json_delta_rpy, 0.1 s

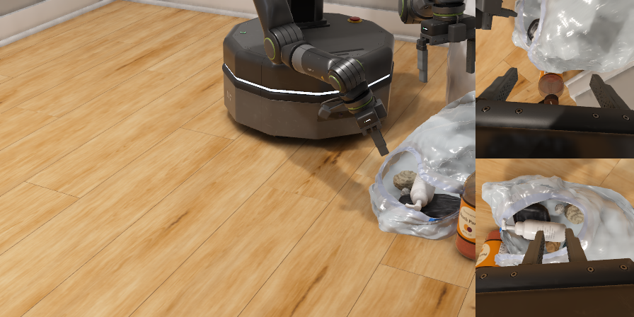R 564 -29 155, 15 44 -89, -95 32 0, 31. L 637 77 361, 11 5 -99, -4 100 4, 110. Camera 1942 -788 943, -85 24 -47, 28 96 -2

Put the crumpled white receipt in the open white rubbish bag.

{"right": {"position": {"x": -1.3, "y": -5.0, "z": 9.0}}}
